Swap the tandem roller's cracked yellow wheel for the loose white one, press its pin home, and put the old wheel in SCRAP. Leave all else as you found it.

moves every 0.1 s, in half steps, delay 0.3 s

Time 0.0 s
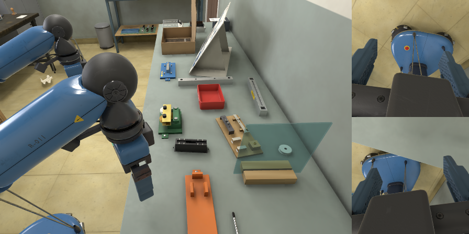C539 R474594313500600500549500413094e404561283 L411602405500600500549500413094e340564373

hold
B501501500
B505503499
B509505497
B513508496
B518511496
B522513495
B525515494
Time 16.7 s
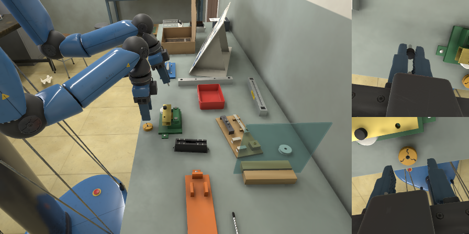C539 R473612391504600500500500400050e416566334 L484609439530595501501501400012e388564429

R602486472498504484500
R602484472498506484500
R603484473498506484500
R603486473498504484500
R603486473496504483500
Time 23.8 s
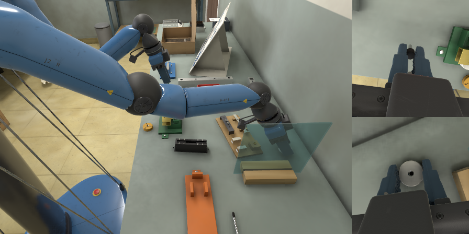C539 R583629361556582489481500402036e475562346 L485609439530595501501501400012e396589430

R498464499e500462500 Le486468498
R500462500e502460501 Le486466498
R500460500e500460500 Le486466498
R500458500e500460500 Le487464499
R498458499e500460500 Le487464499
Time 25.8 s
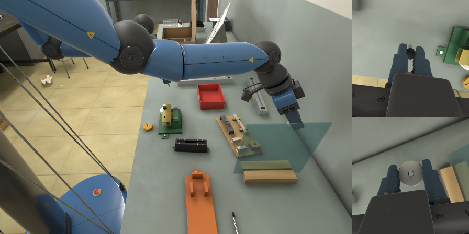C539 R580602361555583489482500402036e473537346 L485609439530595501501501400012e389564429

R401514503500494500500
R401514503500494500500
R403516503500494500500
R400516505500494500500
R401516503500496500500
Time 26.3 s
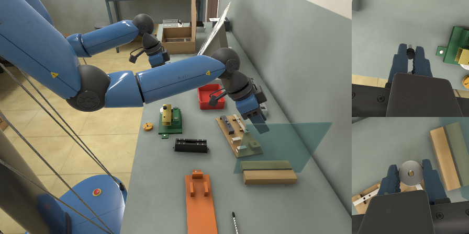C539 R555605362556582492487500401036e450556341 L485609439530595501501501400012e389564429

R401516503500496500500
R401514503500494500500
R401514503499494502500
R401516503499494502500
R401516503500494500500
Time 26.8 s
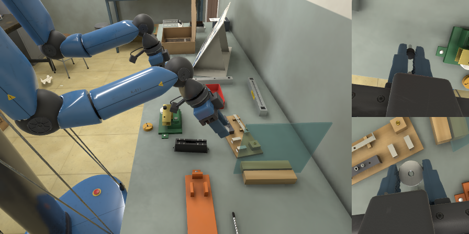C539 R528609363557582495491500400036e424565334 L485609439530595501501501400012e389564429

R403514503500494500500
R403514503500494500500
R403518503500494500500
R407530503500494500500
R416542503
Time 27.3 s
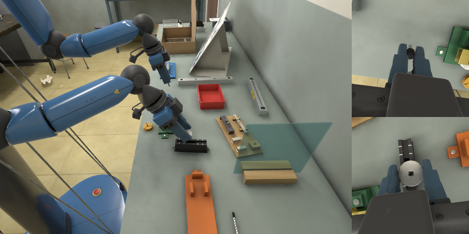C539 R497614364557582498498500400036e398565320 L485609439530595501501501400012e389564429

R438554502502498501500 L500498500
R462558501
R482548501
R491532500
R496516500
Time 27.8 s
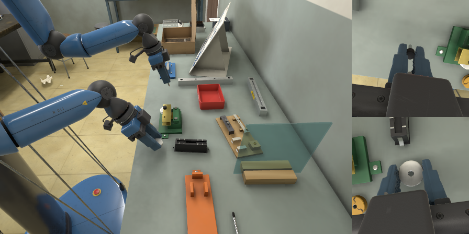C539 R478626365557582500501500400036e390562308 L485609439530595501501501400012e389564429

hold
hold
hold
R500498500500500500514
hold
R500500500
